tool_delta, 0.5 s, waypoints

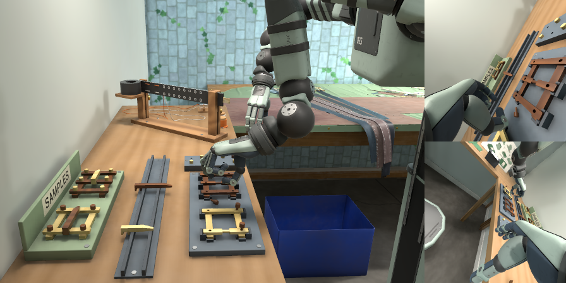R 144 332 1063, 1 100 0, -38 1 -92, 81, tips 13 -10 103, 18 89 104, 3 90 105, -11 90 102. L 10 337 698, -33 94 -8, 93 32 -16, 8, tips 14 -24 90, 15 -53 91, 5 -37 62, -8 -34 56. Base. Camera 399, 0 34 94, 100 -1 0

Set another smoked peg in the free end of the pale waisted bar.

R500500500 L499500501508500522498t500498499i500503499m500501499r500501499 B500500500
